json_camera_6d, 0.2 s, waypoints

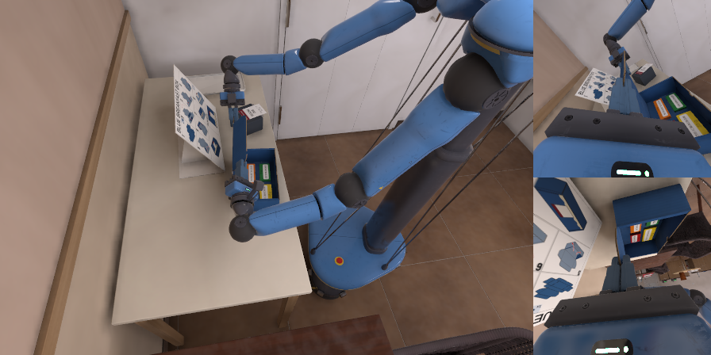R -130 -215 1170, 5 99 16, 100 -5 3, 6. L -81 -40 935, -6 -81 59, 70 38 61, 2. Base. Camera 1002, 3 -59 -80
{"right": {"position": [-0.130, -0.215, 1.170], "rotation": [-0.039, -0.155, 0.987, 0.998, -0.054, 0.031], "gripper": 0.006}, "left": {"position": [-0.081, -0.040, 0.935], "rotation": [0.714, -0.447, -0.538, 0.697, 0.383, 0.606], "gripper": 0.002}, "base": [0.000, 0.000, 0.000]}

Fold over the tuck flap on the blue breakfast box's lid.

{"right": {"position": [-0.130, -0.214, 1.170], "rotation": [-0.038, -0.155, 0.987, 0.998, -0.055, 0.030], "gripper": 0.000}, "left": {"position": [-0.073, -0.032, 0.946], "rotation": [0.909, -0.290, -0.298, 0.411, 0.517, 0.751], "gripper": 0.000}, "base": [0.000, 0.000, 0.000]}
